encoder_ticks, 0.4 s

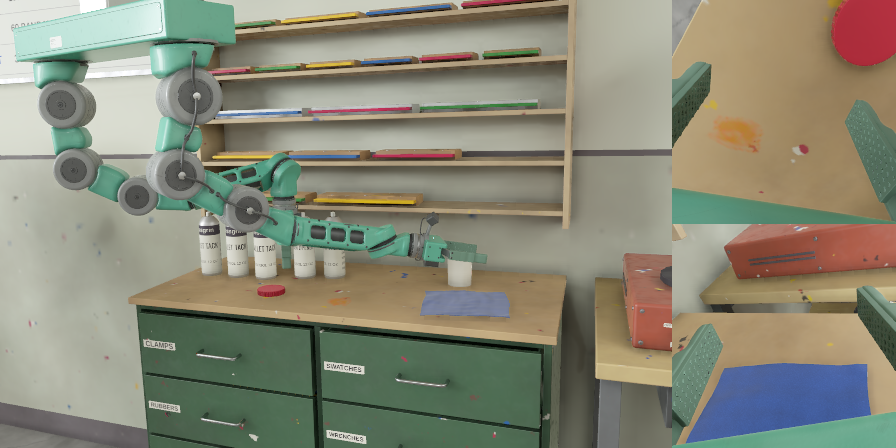R joints 25 -14 60 32 77 30 92, 564 -621 148, 61 -78 -16, -79 -62 0, 104. L joints -46 4 45 53 134 128 131, 375 -148 117, 0 -1 -100, 75 66 0, 104. Torso joints 447. Base. Camera -888 -1312 504, 78 61 -17, 61 -79 -3
2336,1885,2729,2410,2929,2393,3099,104,1529,2098,2565,2649,3575,3510,3536,104,447,0,0,2048

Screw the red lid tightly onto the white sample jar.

2338,1883,2731,2411,2930,2390,3100,104,1528,2099,2565,2649,3574,3510,3536,104,447,-1,-18,2162
